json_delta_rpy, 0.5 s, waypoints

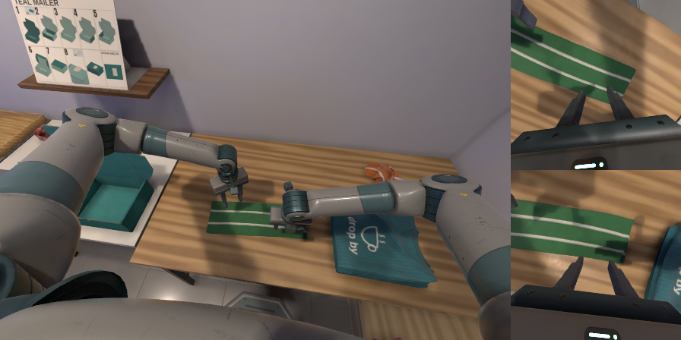R 444 -48 905, 16 1 -99, 11 -99 0, 60. L 512 175 917, -3 0 -100, -60 80 2, 53. Base. Head 10 52. Camera 130 14 1651, 60 11 -79, 17 -98 0

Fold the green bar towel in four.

{"right": {"position": {"x": -0.5, "y": 64.8, "z": -26.1}, "rotation": {"roll": 0.2, "pitch": -1.9, "yaw": -0.1}}, "left": {"position": {"x": 30.0, "y": -57.1, "z": -31.6}, "rotation": {"roll": -2.0, "pitch": 3.0, "yaw": -19.3}, "grip": 0.44}, "head": {"pan": 0.0, "tilt": -0.1}}
